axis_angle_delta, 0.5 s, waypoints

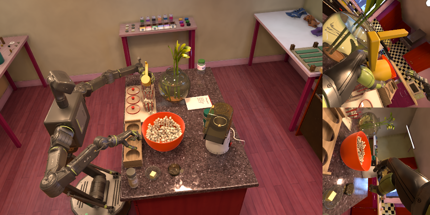R 472 -234 1168, 71 -7 -70, 34 91 25, 42, tips 15 19 124, 24 75 125, 6 76 125, -10 40 66, -21 39 59. L 501 454 1119, -17 -99 1, -99 17 2, 67, tips 17 -6 125, 21 -88 126, 4 -89 125, -13 -90 121, -28 -85 109. Base. Camera 671 -1177 2267, -3 75 -66, 100 -2 -7

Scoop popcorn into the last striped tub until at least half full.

right position: 0.0 0.0 0.0; rotation: 0.99 0.11 0.06 0.1; gripper: 4.2; thumb: 0.0 -0.1 0.0; index: 0.0 0.0 0.0; ring: 0.0 0.0 0.0; little: 0.0 0.0 0.0
left position: 0.0 -1.6 0.8; rotation: 0.99 -0.12 -0.12 17.8; gripper: 5.3; thumb: 0.0 -3.1 -0.4; index: 0.0 1.7 0.0; middle: 0.0 0.9 -0.1; ring: 0.0 0.4 0.0; little: 0.0 0.0 0.0
base: 0.0 0.0 0.0
